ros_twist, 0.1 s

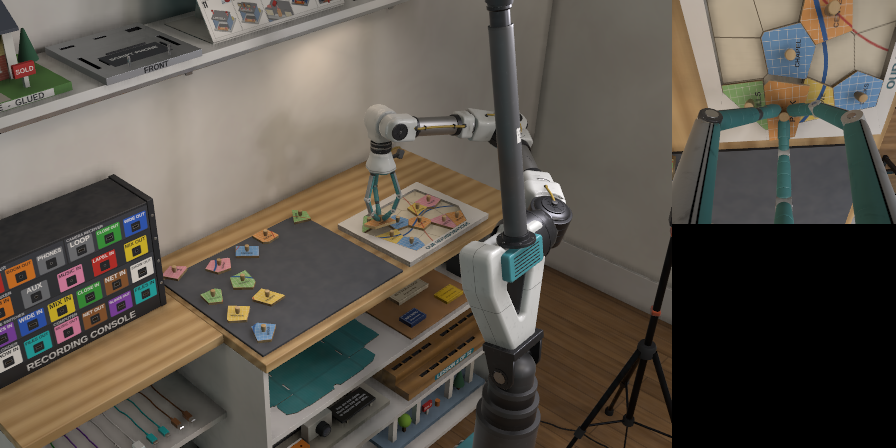R 568 -135 61, -7 5 -100, -85 52 9, 8, tips 0 -10 199, 9 5 199, -9 5 199. Base. Camera -781 1449 1332, 59 -61 -53, -72 -69 0

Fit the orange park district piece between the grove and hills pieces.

twist: {linear: {x: 0.002, y: 0.009, z: -0.055}, angular: {x: 0.00, y: 0.00, z: 0.00}}
gripper: {position: 0.000}
thumb: {thumb_x: 0.000, thumb_y: 0.000, thumb_z: 0.000}
index: {index_x: 0.000, index_y: 0.000, index_z: 0.000}
middle: {middle_x: 0.000, middle_y: 0.000, middle_z: 0.000}
cmd_vel: {linear: {x: 0.000, y: 0.000}, angular: {z: 0.00}}
